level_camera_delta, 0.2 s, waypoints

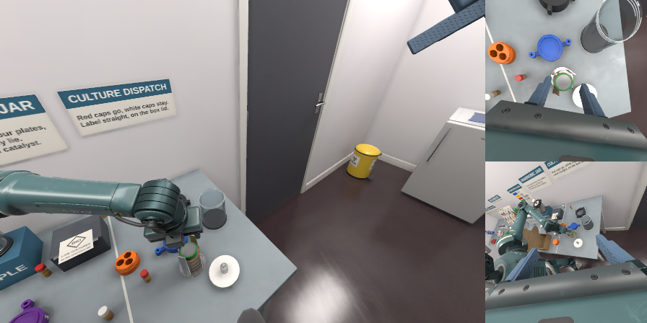R 219 -14 253, -76 62 21, 48 32 82, 110. L -150 425 278, -4 95 31, 98 -2 21, 55. Base. Head 2 34. Camera 565, 0 56 83, 100 0 0

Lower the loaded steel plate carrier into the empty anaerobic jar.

R500500500 L499500500496483497500 B500500500
